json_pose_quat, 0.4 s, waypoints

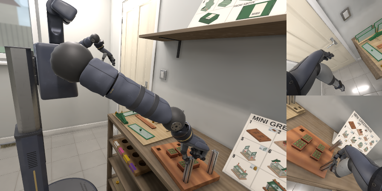R 365 -690 121, 6 -3 -100, 97 -25 6, 5, tips 16 33 124, 17 62 126, 7 45 63, -10 42 56, -22 42 51. L 456 260 389, 0 0 -100, -100 0 0, 96, tips 15 12 123, 21 -106 124, 4 -106 125, -13 -107 122, -28 -104 102. Base. Camera -79 -930 484, 60 75 -26, 79 -61 8
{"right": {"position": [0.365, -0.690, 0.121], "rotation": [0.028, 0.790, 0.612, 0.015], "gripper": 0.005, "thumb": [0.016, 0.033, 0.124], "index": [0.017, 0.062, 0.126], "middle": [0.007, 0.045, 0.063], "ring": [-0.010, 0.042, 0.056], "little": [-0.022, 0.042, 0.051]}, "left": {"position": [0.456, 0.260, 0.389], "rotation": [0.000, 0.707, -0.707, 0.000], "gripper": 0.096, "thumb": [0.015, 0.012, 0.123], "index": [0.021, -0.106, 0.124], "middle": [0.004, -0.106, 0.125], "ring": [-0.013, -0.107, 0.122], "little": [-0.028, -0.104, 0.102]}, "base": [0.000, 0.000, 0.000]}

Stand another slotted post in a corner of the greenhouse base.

{"right": {"position": [0.365, -0.690, 0.119], "gripper": 0.015, "thumb": [0.015, 0.025, 0.124], "index": [0.015, 0.069, 0.126], "middle": [0.007, 0.045, 0.065], "ring": [-0.010, 0.041, 0.058], "little": [-0.022, 0.041, 0.052]}, "left": {"position": [0.456, 0.259, 0.388]}}
